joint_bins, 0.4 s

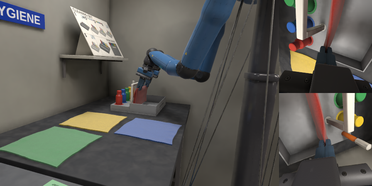R joints 16 3 113 5 -97 -104, 500 -311 149, 34 0 -94, 94 0 34, 4. L joints -45 23 86 -14 -95 -48, 499 -128 149, 33 0 -94, -94 0 -33, 4. Torso joints 747. Base. Camera 149 981 312, 29 -94 -17, -95 -31 4

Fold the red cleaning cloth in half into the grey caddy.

130 115 123 128 144 125 0 123 119 122 127 141 136 0 128 128 128 128
